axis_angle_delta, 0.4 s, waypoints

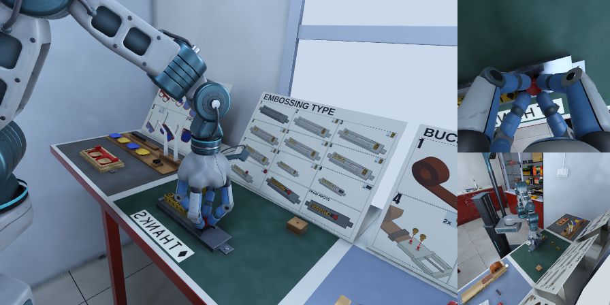R 359 -334 43, 0 0 -100, -96 27 0, 18, tips 0 -19 156, 19 0 157, 0 19 157, -19 0 157. Base. Camera -135 -365 401, 93 -3 -38, 0 -100 7

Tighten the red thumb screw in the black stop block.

position: 0.2 0.5 6.3; rotation: -0.79 -0.32 0.53 10.0; gripper: 7.0; thumb: 0.0 -2.9 0.1; index: 2.9 0.0 0.0; middle: 0.0 3.0 0.0; ring: -3.0 0.0 0.0
base: 0.0 0.0 0.0
